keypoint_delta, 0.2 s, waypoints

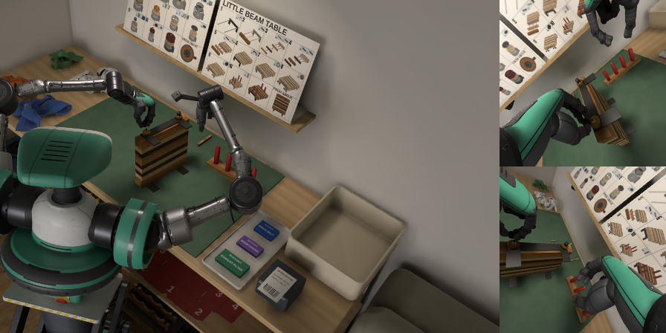R -18 1071 1366, 0 100 0, -6 0 100, 26, tips 15 26 125, 24 68 126, 7 68 125, -10 41 66, -21 39 60. L -215 1115 1397, 0 100 0, -65 0 -76, 6, tips 15 -34 124, 24 -55 125, 6 -55 125, -10 -42 56, -22 -41 51. Base. Camera 2232, 9 67 74, 99 -14 0

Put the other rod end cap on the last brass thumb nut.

R500500500500500504500499495t500500500r500500499l500500500 L506501499503501505495501495t501489497i499504498m500505498r500500500l501501500 B500500500
